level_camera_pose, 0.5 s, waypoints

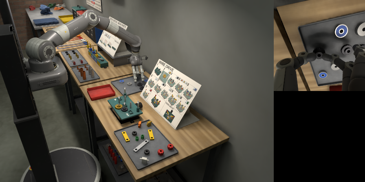R -3 819 1596, 1 100 -1, 26 -1 -96, 16, tips 0 -21 158, 30 108 169, 0 18 161, -30 110 168. Base. Camera 863, 0 52 85, 100 -1 0
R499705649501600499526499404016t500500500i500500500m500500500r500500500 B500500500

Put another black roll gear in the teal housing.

R487693620501600499550499414001t500509495i500491505m500484491r500489506
